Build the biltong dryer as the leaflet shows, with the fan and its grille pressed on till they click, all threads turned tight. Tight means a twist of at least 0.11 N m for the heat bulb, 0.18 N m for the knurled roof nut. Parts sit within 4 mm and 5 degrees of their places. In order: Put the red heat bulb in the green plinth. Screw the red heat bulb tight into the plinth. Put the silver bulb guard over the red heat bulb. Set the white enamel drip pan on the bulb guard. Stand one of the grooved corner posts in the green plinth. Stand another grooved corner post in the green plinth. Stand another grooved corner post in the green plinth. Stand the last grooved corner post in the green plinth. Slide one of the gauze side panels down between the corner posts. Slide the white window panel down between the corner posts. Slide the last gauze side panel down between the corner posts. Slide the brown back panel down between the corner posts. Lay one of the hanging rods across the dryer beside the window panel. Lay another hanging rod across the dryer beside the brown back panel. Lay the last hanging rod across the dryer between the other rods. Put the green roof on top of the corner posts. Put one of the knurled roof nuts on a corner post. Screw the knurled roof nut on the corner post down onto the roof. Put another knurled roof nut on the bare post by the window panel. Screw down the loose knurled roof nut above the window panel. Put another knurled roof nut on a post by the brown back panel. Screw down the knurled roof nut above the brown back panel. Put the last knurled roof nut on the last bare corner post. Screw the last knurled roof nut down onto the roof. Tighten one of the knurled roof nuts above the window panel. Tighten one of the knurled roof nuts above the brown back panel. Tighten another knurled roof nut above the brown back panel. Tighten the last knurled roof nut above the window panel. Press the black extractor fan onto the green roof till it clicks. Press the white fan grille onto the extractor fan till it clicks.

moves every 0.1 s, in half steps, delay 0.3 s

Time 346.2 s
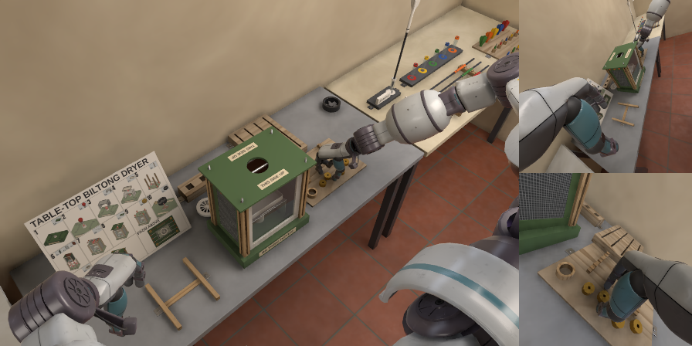C549 R561810522500600500417500556020t521530653i522586655m509554593e671683492 L437700343500600500492500400077t521491654i530394655m506393654e488635221

Rt500504500i500497500
Rt500506500i500496500
Ri501495500
R500500500t500505500i501495500
Rt500504500i501495500
Rt500504500i500495500
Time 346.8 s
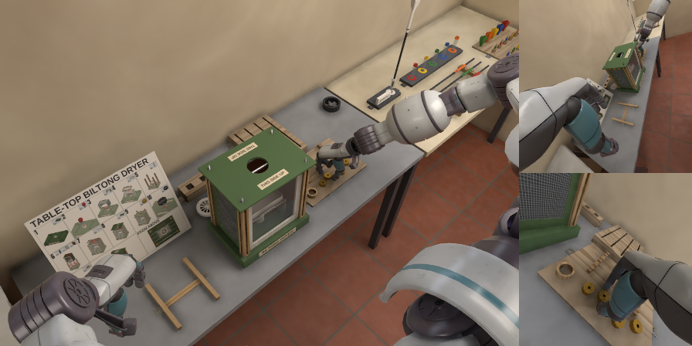C549 R562810522500600501417500556016t522533653i523584655m509554593e671683491 L437700343500600500492500400077t521491654i530394655m506393654e489635221

Rt500500499i500499500
Rt500503499i500496499m500500499
Rt501507498i501493498m500499496
Rt501509498i501492498
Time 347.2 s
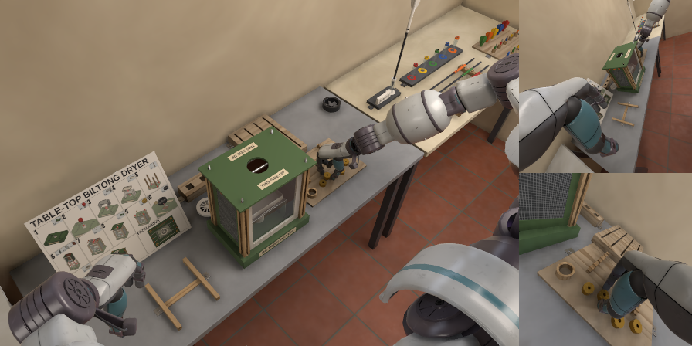C549 R562810522500600501417500556010t522537653i523580655m509554593e671683491 L437700343500600500492500400077t521491654i530394655m506393654e489635221

Ri501492498m500500496
Rm500500496
Rm500500496
Rm500500496
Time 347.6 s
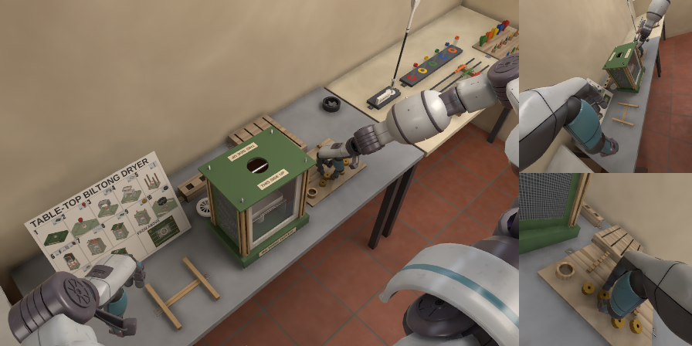C549 R562810522500600501417500556009t522537653i523579655m509554590e671683491 L437700343500600500492500400077t521491654i530394655m506393654e488635221

hold
R500498500m500500496
R500486500e499484504
R499470502
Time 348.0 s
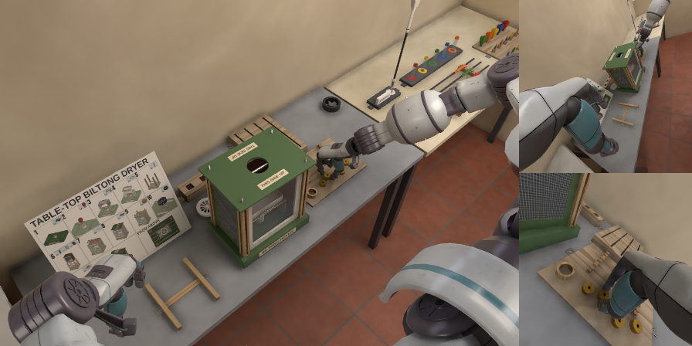C549 R562810522500600501417500556008t522538653i523579655m509554585e671683491 L437700343500600500492500400077t521491654i530394655m506393654e489635221

R498444501m500501498
R499426498
R496400493
R490386483498502499500m500501499e526432503
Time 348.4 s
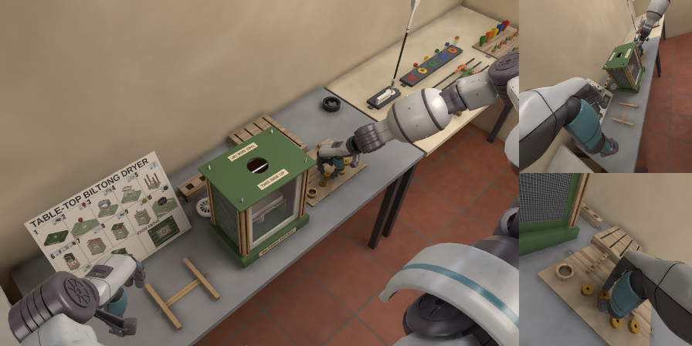C549 R561808522500600501417500556008t522538653i523579655m509554581e671681492 L437700343500600500492500400077t521491654i530394655m506393654e489635221

R478384465498506499500e520438503
R468390448498508499500e510450503
R461398434499510498500e501462502
R458396433501510498500e493464504
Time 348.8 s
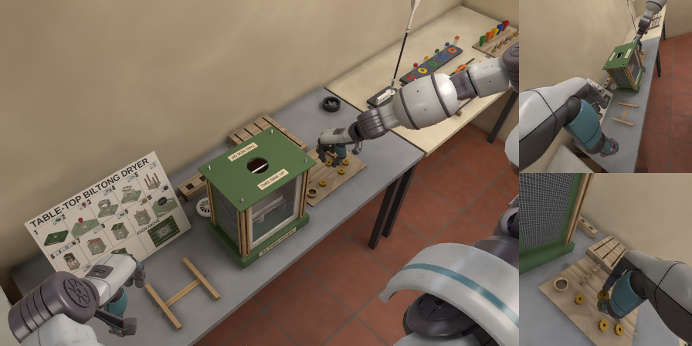C549 R561789520500600501418499557009t522538653i523579655m509555579e677670493 L437700343500600500492500400077t521491654i530394655m506393654e489635221

R456398433501510498500e484466506
R456402431500510500500e478468507 L500502500
R456396433500512500500e471464507
R456396431498510499500e463460507
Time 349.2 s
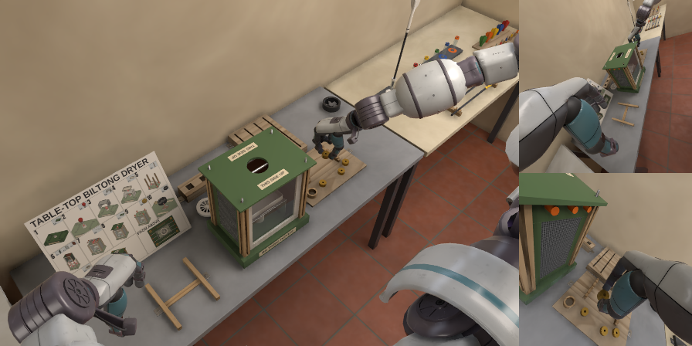C549 R554767509500600501422499562009t522538653i523579655m509556579e678661493 L437700343500600500492500400077t521491654i530394655m506393654e489635221

R457402429499510498500e456460509
R456398433501510498500e450456508
R456400433501510498500e445454506
R457404435500510500500e443454506
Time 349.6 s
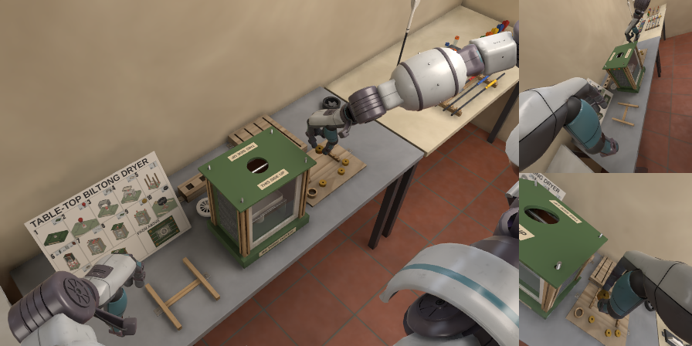C549 R545747495500600501427500568009t522538653i523579655m509556579e673655494 L437700343500600500492500400077t521491654i530394655m506393654e488635221

R463418443500508500500e446458502
R471438453499508498500e452466502
R479462468e465478501
R487498478498504499500e473496501
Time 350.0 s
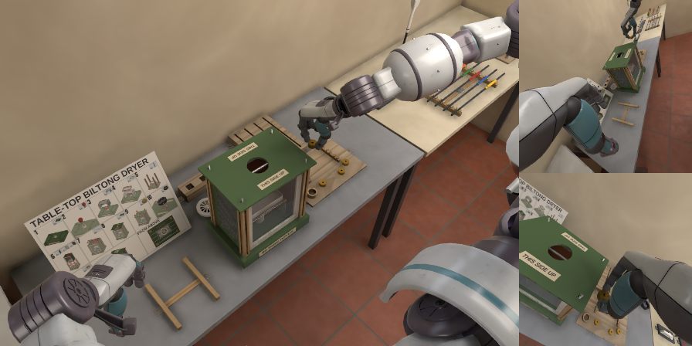C549 R537727481500600501432499573009t522538653i523579655m509556579e663646495 L437700343500600500492500400077t521491654i530394655m506393654e488635221

R494532490e482516504
R496546499e487522503
R500552500
R500540500
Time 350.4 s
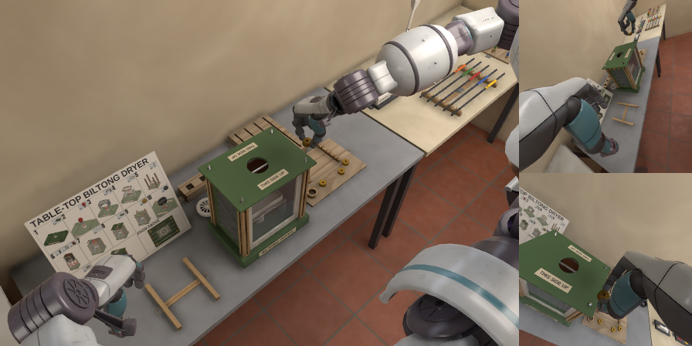C549 R533719473501600500435501576009t522538653i523579655m509556579e656642496 L437701342500600500492500400077t521491654i530394655m506393654e488635221

R500520500
hold
hold
hold
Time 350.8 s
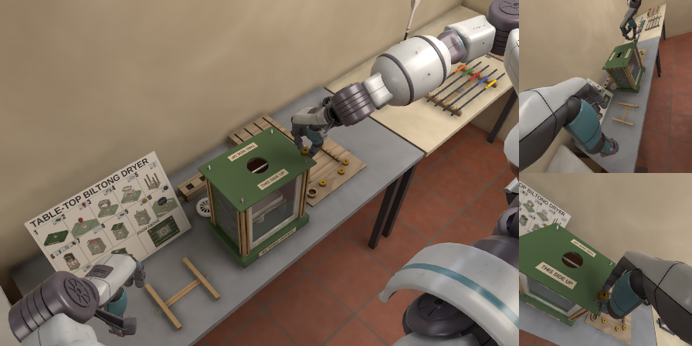C549 R532728473501600500435501576009t522538653i523579655m509556579e654646496 L437700343500600500492500400077t521491654i530394655m506393654e489635221

hold
R501502498
R501504496
R504504493
R504504493
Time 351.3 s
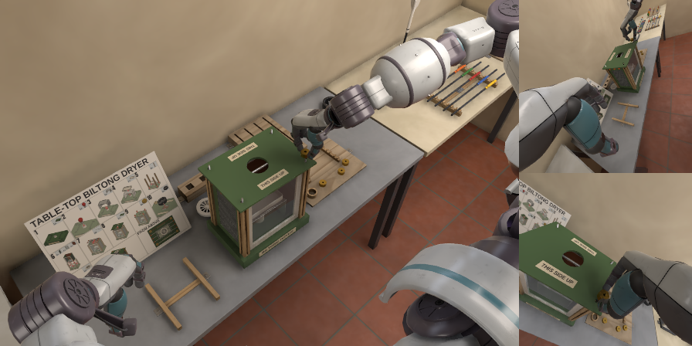C549 R532729473500600500435500576009t522538653i523579655m509556579e654647496 L437700343500600500492500400077t521491654i530394655m506393654e489635221

R503506495
R501508498
R500510500
R500510500
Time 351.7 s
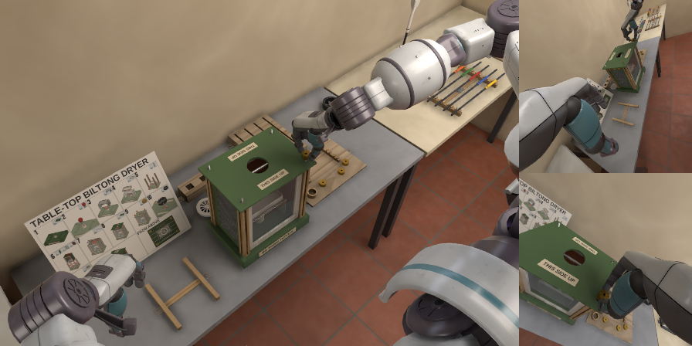C549 R533730472500600500435500576009t522538653i523579655m509556579e654647497 L437700343500600500492500400077t521491654i530394655m506393654e488635221

R500510500
R500512500
R500500500
hold
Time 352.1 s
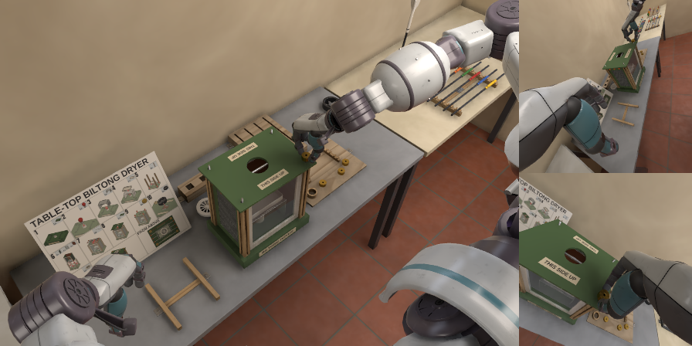C549 R533732471500600500435500576009t522538653i523578655m509556579e653648497 L437700343500600500492500400077t521491654i530394655m506393654e489635221

R500490500
hold
hold
hold
